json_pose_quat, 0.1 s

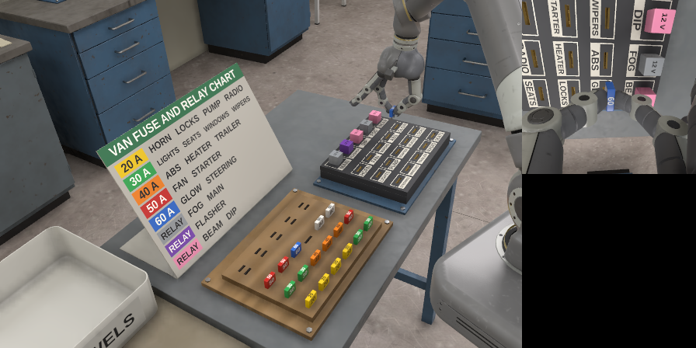R 634 -271 98, 9 4 -100, 94 33 10, 1, tips 0 -12 175, 30 103 173, 0 13 177, -30 103 173. Camera -207 689 799, 69 -43 -58, -58 -81 -9
{"arm": {"position": [0.634, -0.271, 0.098], "rotation": [0.025, 0.576, 0.816, 0.041], "gripper": 0.001, "thumb": [0.000, -0.012, 0.175], "index": [0.030, 0.103, 0.173], "middle": [0.000, 0.013, 0.177], "ring": [-0.030, 0.103, 0.173]}}

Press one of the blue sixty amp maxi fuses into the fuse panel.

{"arm": {"position": [0.643, -0.297, 0.080], "rotation": [0.029, 0.577, 0.816, 0.040], "gripper": 0.000, "thumb": [0.000, 0.019, 0.155], "index": [0.030, 0.108, 0.170], "middle": [0.000, -0.036, 0.142], "ring": [-0.030, 0.108, 0.170]}}
